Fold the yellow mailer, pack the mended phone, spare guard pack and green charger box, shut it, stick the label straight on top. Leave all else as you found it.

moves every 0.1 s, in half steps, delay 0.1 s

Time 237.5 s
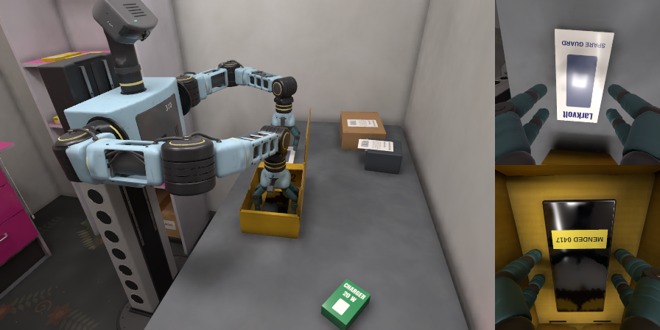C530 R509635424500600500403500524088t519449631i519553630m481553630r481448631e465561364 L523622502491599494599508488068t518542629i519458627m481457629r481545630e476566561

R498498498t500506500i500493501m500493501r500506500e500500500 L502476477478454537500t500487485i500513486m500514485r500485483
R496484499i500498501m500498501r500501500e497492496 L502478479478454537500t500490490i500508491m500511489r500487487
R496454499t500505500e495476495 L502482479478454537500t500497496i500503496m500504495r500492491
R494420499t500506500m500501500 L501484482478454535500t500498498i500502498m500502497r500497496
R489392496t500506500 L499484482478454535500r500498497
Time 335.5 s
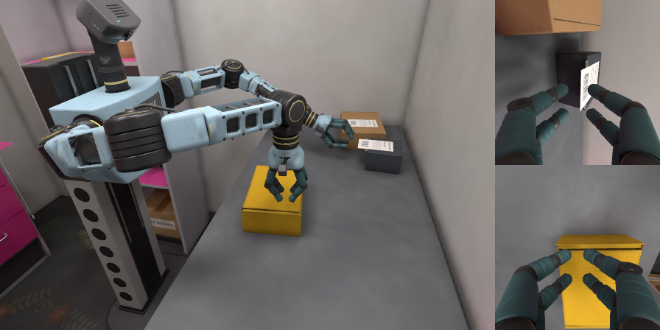C530 R513605400500600500402500521014t518485631i519515631m481515631r481485631e447546360 L581617492584543466539410484023t519520631i519480631m481480631r481520631e476565552

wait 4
L498496498
hold
hold
hold
L512502488
L529506478
L542510472
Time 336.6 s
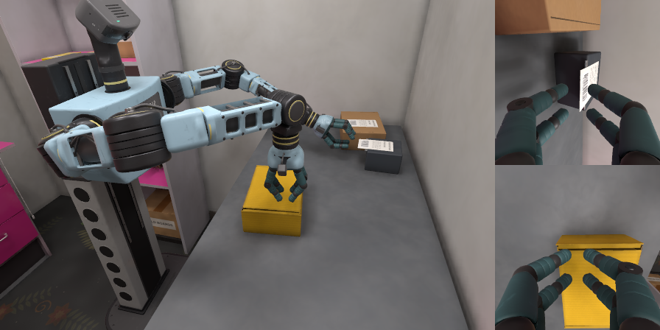C530 R513605400500600500402500521014t518485631i519515631m481515631r481485631e447546361 L583617491584542466539409484023t519520631i519480631m481480631r481520631e478565550

L543510474
L536506481500500498500
L524504486
L513500492
hold
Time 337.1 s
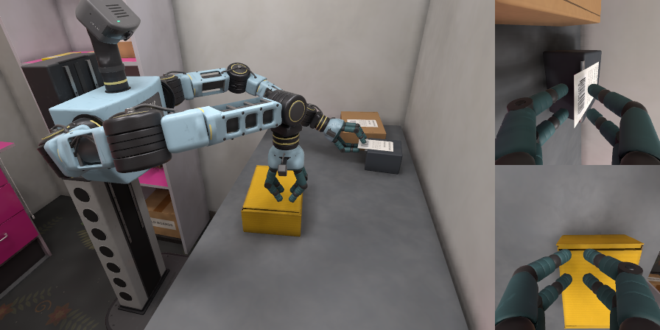C530 R513605400500600500402500521014t518485631i519515631m481515631r481485631e447546360 L591619487584542465539409484023t519520631i519480631m481480631r481520631e483567542

L500498498500500500500
hold
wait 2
Lt500495500i500505500m500504500r500495500
hold
Li500505500m500504500r500495500
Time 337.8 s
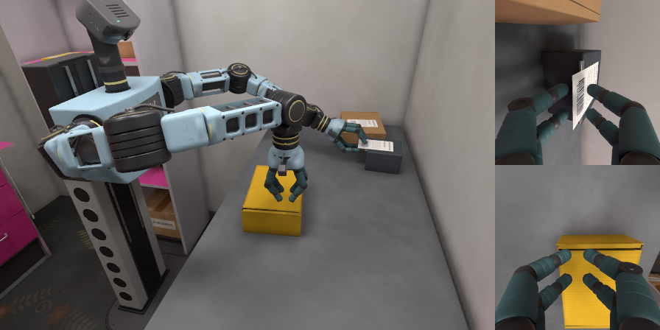C530 R513605400500600500402500521014t518485631i519515631m481515631r481485631e447546360 L591619487584542465539409484017t519517631i519483631m481483631r481517631e483567541

Lt500495500i500505500m500504500r500495500
Li500505500m500504500r500495500
L498498500t500495500i500505500m500504500r500495500
Lt500495500i500505500m500504500r500495500
Lt500495500i500505500m500504500r500495500
